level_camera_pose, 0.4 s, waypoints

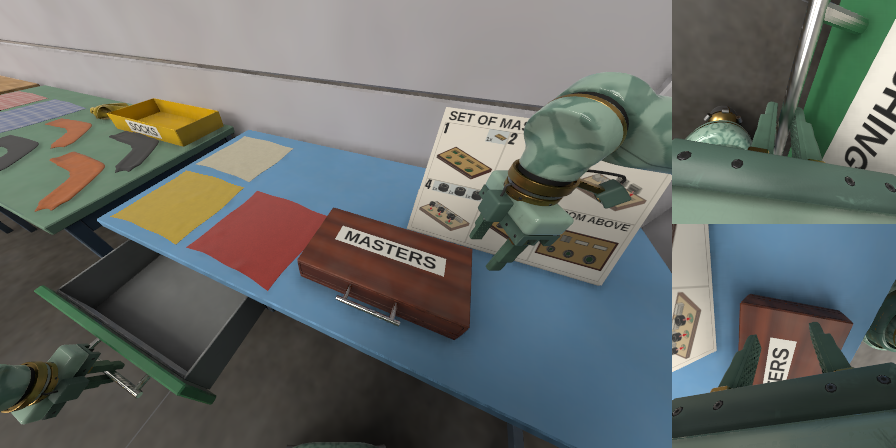R 259 306 238, 0 100 -1, -1 -1 -100, 57. L -505 594 111, 14 94 31, 39 -34 86, 17. Base. Head 0 46. Camera 1248, 0 72 70, 100 0 0
R565576310500600499499499400057 L374648278514594531539466586017 B500500500 E500500

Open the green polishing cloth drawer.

L373649275513595529539468586016 E499500
